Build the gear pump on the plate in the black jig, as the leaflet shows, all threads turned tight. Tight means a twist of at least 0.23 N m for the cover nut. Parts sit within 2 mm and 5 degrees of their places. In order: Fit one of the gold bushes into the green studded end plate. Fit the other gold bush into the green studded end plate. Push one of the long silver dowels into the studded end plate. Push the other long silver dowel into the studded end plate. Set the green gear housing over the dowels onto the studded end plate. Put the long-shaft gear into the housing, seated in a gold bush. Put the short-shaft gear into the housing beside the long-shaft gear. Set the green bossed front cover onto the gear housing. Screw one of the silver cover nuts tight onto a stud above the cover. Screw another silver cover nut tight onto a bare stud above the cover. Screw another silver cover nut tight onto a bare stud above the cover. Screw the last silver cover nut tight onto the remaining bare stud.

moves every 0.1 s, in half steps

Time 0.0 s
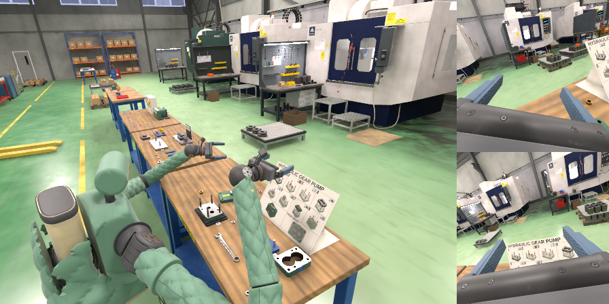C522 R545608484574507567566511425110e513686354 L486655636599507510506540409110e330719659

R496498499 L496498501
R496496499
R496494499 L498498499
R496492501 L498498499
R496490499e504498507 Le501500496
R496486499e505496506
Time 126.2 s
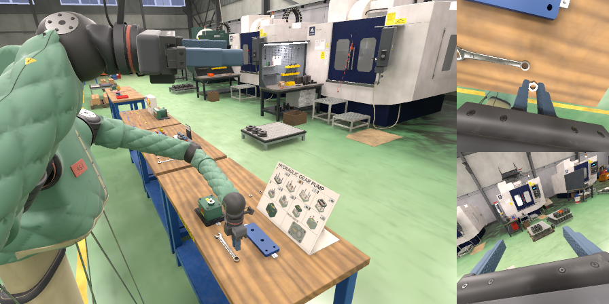C522 R500500355598507518517511402110e404577260 L497693462500600499547499412016e439629575

L473480611502448500500
L473482611502448500500
L475484609500448500500e442490574
L473486611500448502500e438488575
L473486609500450502500e434488570
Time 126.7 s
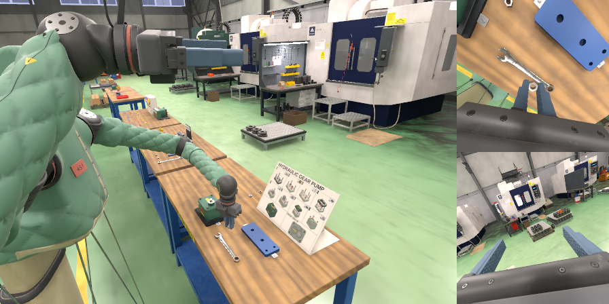C522 R500500355598507518517511402110e404578260 L489689491500600500582500443016e421627597

L473488609500448500500e431488565
L473490609500448500500e430484563
L473492611500448500500
L473494613500448500500
L473496611500448500500
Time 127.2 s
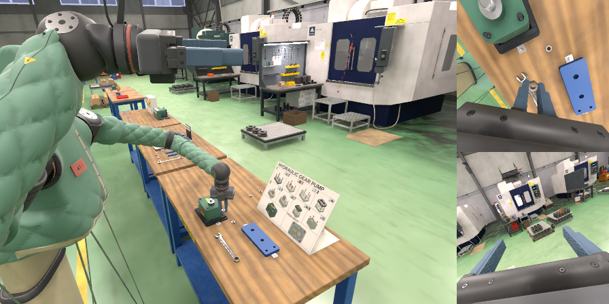C522 R500500355598507518517511402110e403577260 L482687519500600500599500487016e400623615

L473498609500448500500
L478500598500454500500
L480504586502460500500e450478533
L485508564502470500500e467482522
L490516541500482500500
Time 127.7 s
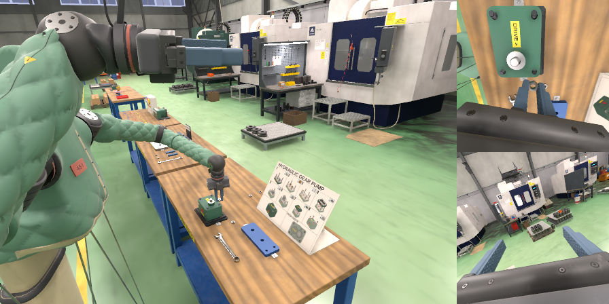C522 R500500355598507518517511402110e403577260 L477688542500600500597500526016e383617626

L492520521500490500500
L496518509
L498512502
L498504500
hold
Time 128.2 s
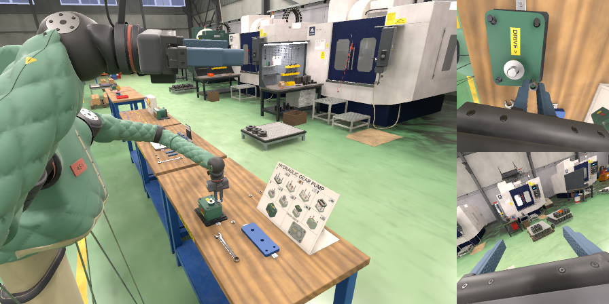C522 R500500355598507518517511402110e403577260 L476692545500600500595500530016e381617626

hold
L498500502
L498506500
L498510500
L498510502
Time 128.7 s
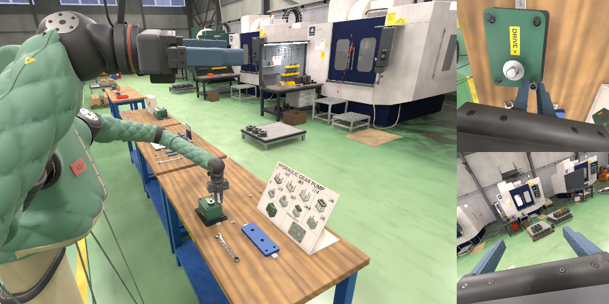C522 R500500355598507518517511402110e403577260 L476694545500600500595500530016e381618626

L498510502
L498510502
L498506502
hold
hold
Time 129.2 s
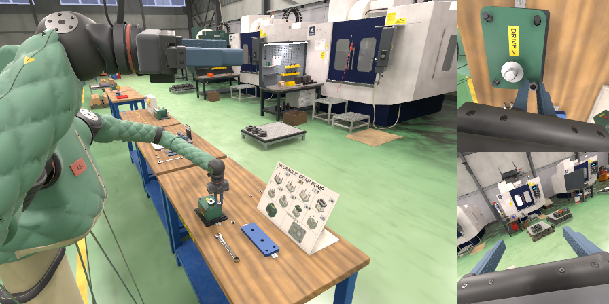C522 R500500355598507518517511402110e403577260 L476695545500600500595500530016e381619625

hold
L498502502500534500500
L498502502500568500500
L498502502500596500500
L498502502500608500500e518482502
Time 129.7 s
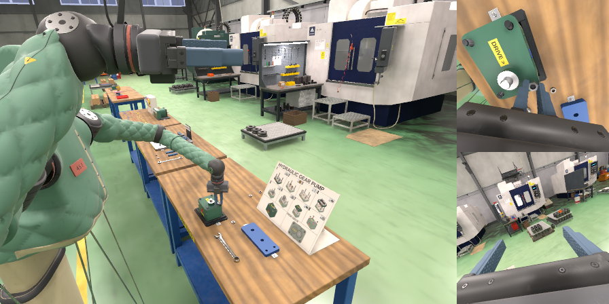C522 R500500355598507518517511402110e403577260 L476695545500600500598500480016e382617626

L498502502500616500500
L498502502500618500500
L498502502500618500500
L498502502500618500500e518480500
L498502502500620500500
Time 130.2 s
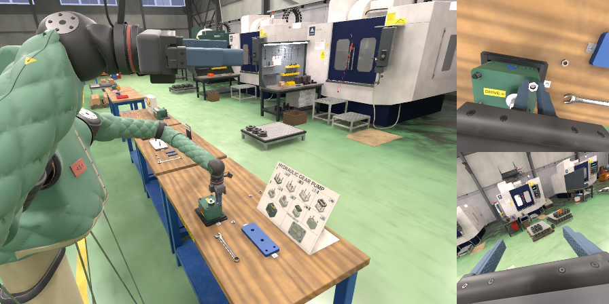C522 R500500355598507518517511402110e404578260 L476695545500600500532500405016e384611627

L498502502500618500500
L498502502500620500500
L500502502500618500500e519484498
L500502502500618500500
L500502502500618500500
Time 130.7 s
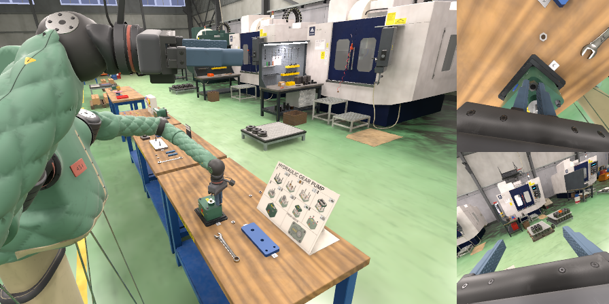C522 R500500355598507518517511402110e404578260 L476695545500600500435500424016e387606628

L500502500500620500500
L500502500500620500500e521482496
L500502500500620500500
L498502500500618500500
L498502500500620498500
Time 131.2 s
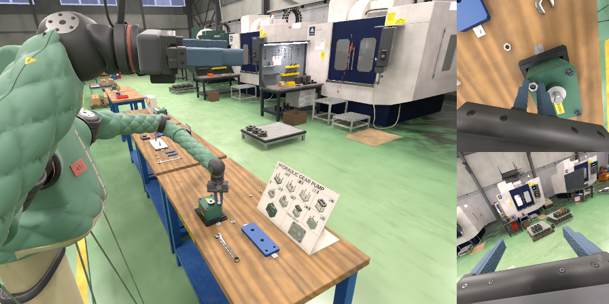C522 R500500355598507518517511402110e404578260 L476695545500600500402500519016e389602628

L498502500500618500500
L498502500500620500500e519484496
L498502500500618500500
L498502500500616500500
L498502500500618500500
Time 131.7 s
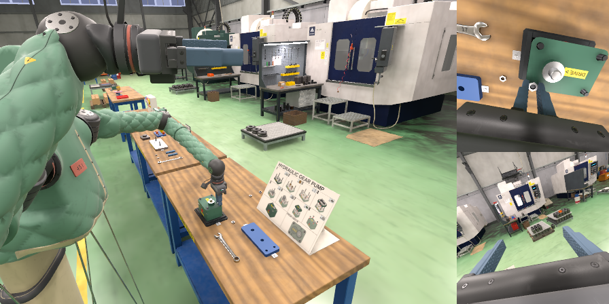C522 R500500355598507518517511402110e403577260 L476696545500600500468500595016e391597628

L498502500500618500500e519482496
L498502500500618500500
L498502500500616500500
L498502500500580500500
L498502500500534500500
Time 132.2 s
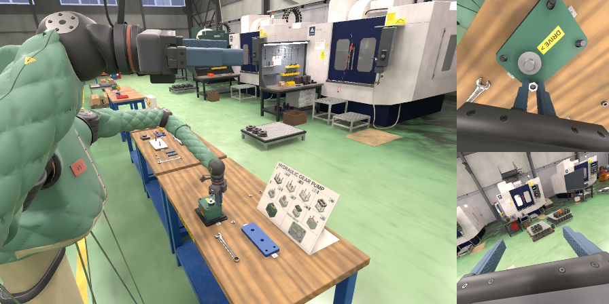C522 R500500355598507518517511402110e403577260 L476696545500600500553500585016e394593628

hold
L498502502500502500500
hold
L498498502500500500500
hold
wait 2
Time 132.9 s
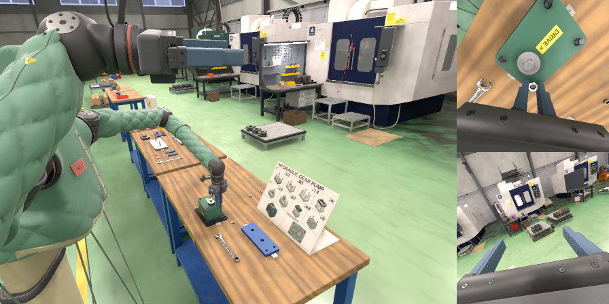C522 R500500355598507518517511402110e403577260 L476696545500600500553500584016e394593628

L498498502500500500510
L498500502500496500509
L498502502500488500500
L498504502500462500500
L498500500500432500500
L496498501500408500500
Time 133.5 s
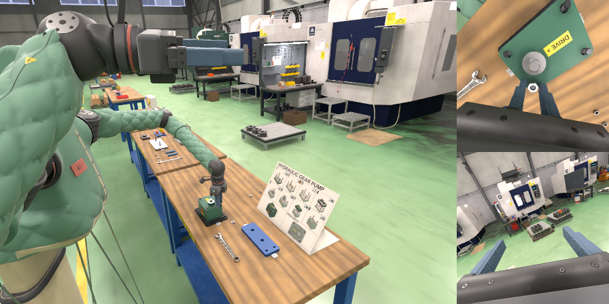C522 R500500355598507518517511402110e403577260 L476696545500600500530500595025e393595628

L496498501498390500500
L498498502498384500500e501514496
L498498502500382500500
L500496502500384500500
L498500502500380500500
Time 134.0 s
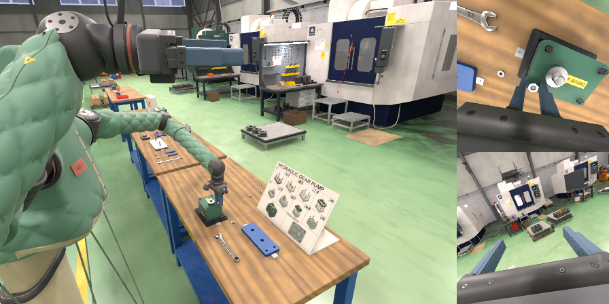C522 R500500355598507518517511402110e403577260 L476696545500600500434500575025e391599628

L498500502500382500500
L498498502500380498500
L498498502500382498500e499518496
L496498501500384500500
L498498500500384500500
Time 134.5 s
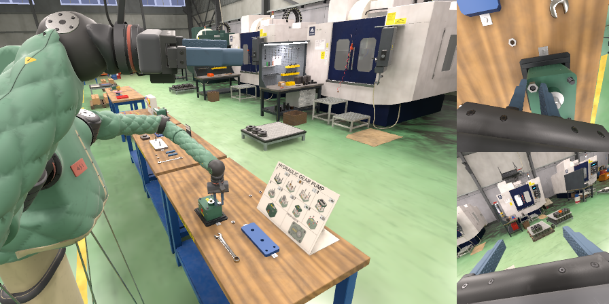C522 R500500355598507518517511402110e403577260 L476696545500600500402500480025e388604628

L498498500500380500500
L498498502500382500500e499518494
L498498502500384500500
L500498502500380498500
L498500502500382498500
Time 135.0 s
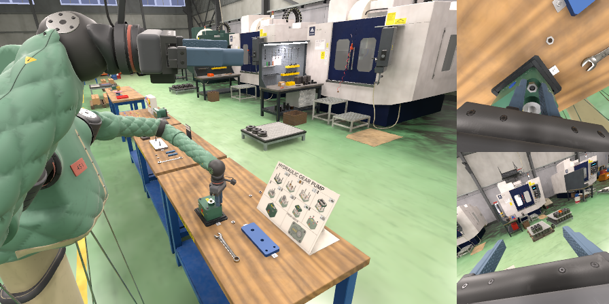C522 R500500355598507518517511402110e403577260 L476696545500600500471500404025e386609627

L498498502500384500500e499520494
L498498502498382500500
L498498502500382500500
L496500501500380500500
L498498502500382500500e500522492
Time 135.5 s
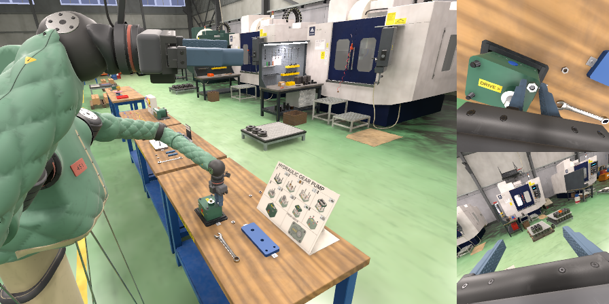C522 R500500355598507518517511402110e403577260 L476696544500600500569500427025e383614626

L498498502500380500500
L498498502500388500500
L498498502500426500500
L498498502500468500500
hold
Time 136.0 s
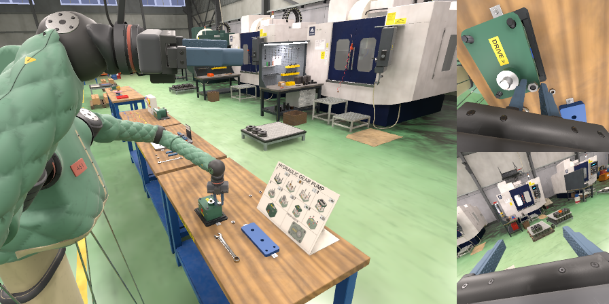C522 R500500355598507518517511402110e403577260 L476696545500600500600500496025e381618625

hold
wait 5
L498498502500500500488
hold
hold
hold
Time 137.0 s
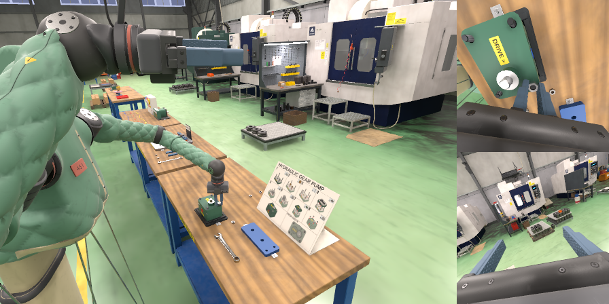C522 R500500355598507518517511402110e403577260 L476696545500600500600500496017e381618625

L498498502500516498500
L498496502500546498500
L498496502500576500500e516484501
L498496502500600500500
L498496502500614500500
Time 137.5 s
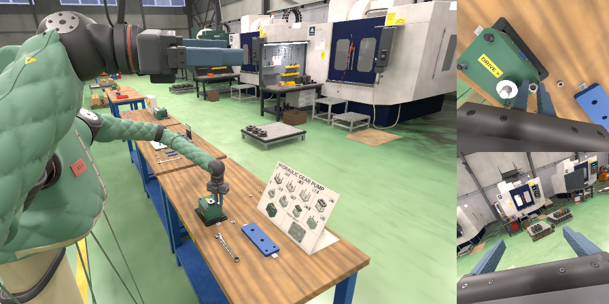C522 R500500355598507518517511402110e403577260 L476696545500600500586500449017e383615626

L498496502500616500500
L498496502500618500500e518480500
L500496502500620500500
L500496500500620500500
L500496500500616500500
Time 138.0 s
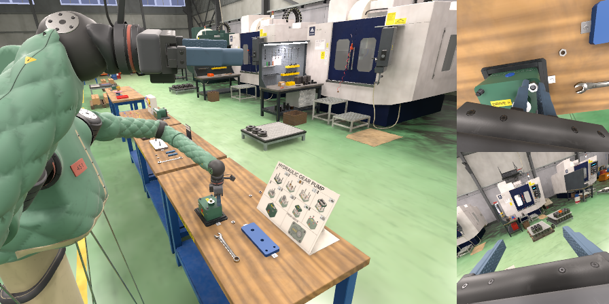C522 R500500355598507518517511402110e403577260 L476696545500600500499500400017e385610627

L500496500498618500500e516482499
L500496500498616500500
L498496500500616498500
L498496500500620498500e516482499
L498496498500618500500
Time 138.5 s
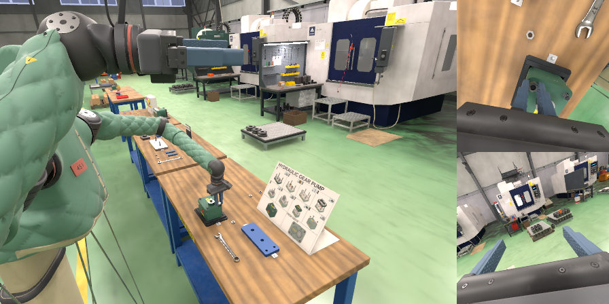C522 R500500355598507518517511402110e403577260 L476696545500600501412500452017e387605628

L498496498500616500500
L498496498498618500500
L498496498498620500500e519482496
L496496497500618500500
L496496497500616500500
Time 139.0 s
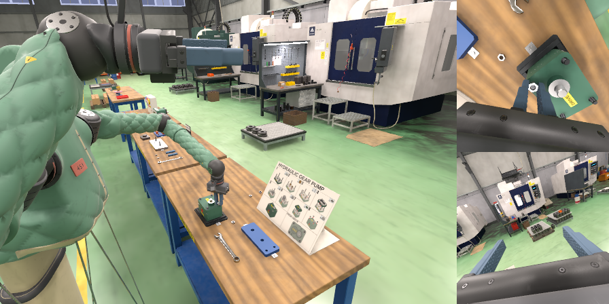C522 R500500355598507518517511402110e403577260 L476697545501600500415500553017e390600628

L496496497500616500500
L496496499500620502500
L496496499500620502500e522482494
L496496499500616500500
L496496499500618500500
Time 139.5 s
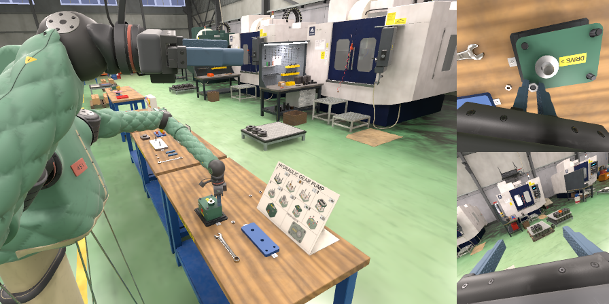C522 R500500355598507518517511402110e403577260 L476697545500600500503500600017e392596628

L496496499500602500500
L496496501500556500500
hold
hold
L496494501500496500510
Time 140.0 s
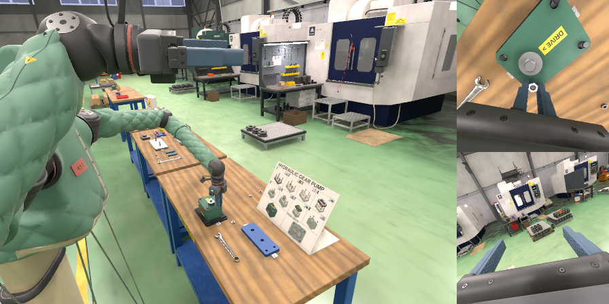C522 R500500355598507518517511402110e403577260 L476697545500600500548500588017e393594628

L496492501500486500508
L496492501500460500500
L496492501500430500500e505506497
L496498501500406500500
L498500502500390500500
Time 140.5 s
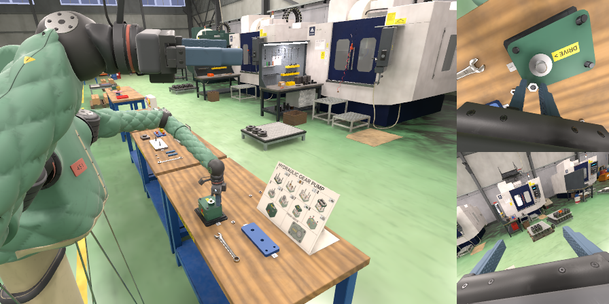C522 R500500355598507518517511402110e403577260 L476696545500600500506500600025e392595629

L498500502500380500500
L500498502500380500500
L500498502500384500500e501516496
L498498502498382500500
L498496502498382498500
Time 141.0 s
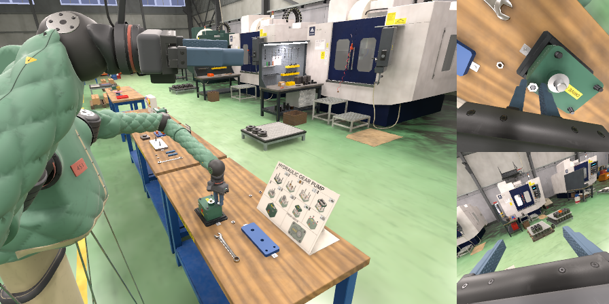C522 R500500355598507518517511402110e403577260 L476696545500600500416500554025e390600628

L496498501500380500500
L498498502500380500500e501520494
L498500502500380500500
L498498502500384500500
L498498500500382500500
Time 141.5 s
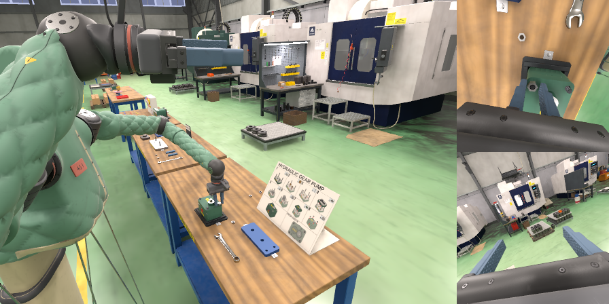C522 R500500355598507518517511402110e403577260 L476696545500600500412500452025e387605628

L498498502500382500500e499518494
L498498502500380500500
L498498502500384498500
L498500502500382498500
L498498502500380500500e499522494
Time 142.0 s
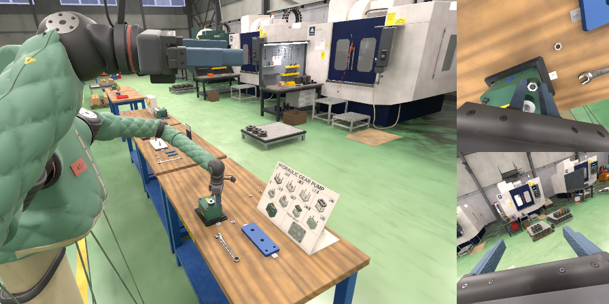C522 R500500355598507518517511402110e403577260 L476696545500600500499500400025e385610627

L498498502500382500500
L498498500500382500500
L498498502500382500500
L498498502500382500500e497520493
L498498502500384500500
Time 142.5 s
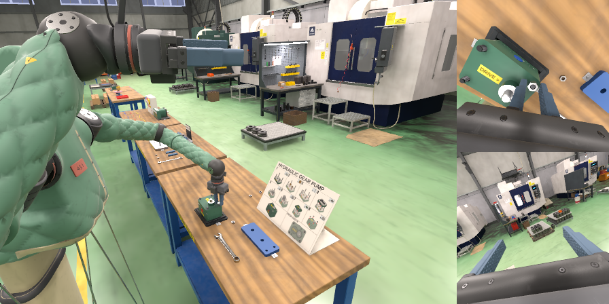C522 R500500355598507518517511402110e403577260 L476696545500600500586500449025e383615626

L498498502500384500500
L498498502500422500500
L498498502500468500500
hold
hold
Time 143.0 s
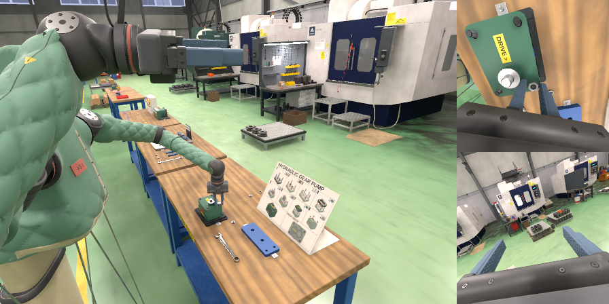C522 R500500355598507518517511402110e403577260 L476696545500600500600500503025e381618625

L498498502500500498488
hold
hold
hold
L498498502500504500500
L498498502500528500500
